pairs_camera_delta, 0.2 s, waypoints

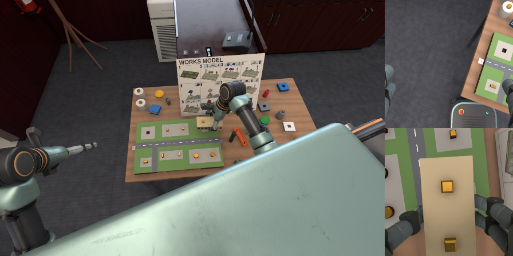R 82 -25 819, -26 45 85, -1 -89 46, 49, tips 0 -33 145, 12 33 147, -12 33 147. L -387 81 550, -17 4 98, 92 -34 18, 126, tips 0 75 145, 12 -74 147, -12 -74 147. Base. Camera 830, 0 -46 -89

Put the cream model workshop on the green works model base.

R: position x=-1 y=+1 z=-1 rotation rx=+0.0 ry=-0.1 rz=+0.0 grip=-15 thumb thumb_x=+0 thumb_y=+13 thumb_z=-3 index index_x=+0 index_y=-11 index_z=-2 middle middle_x=+0 middle_y=-11 middle_z=-2 | L: position x=-1 y=+1 z=-1 rotation rx=+0.1 ry=+0.0 rz=+0.0 | base forward=-15 left=+37 turn_left=+1.5
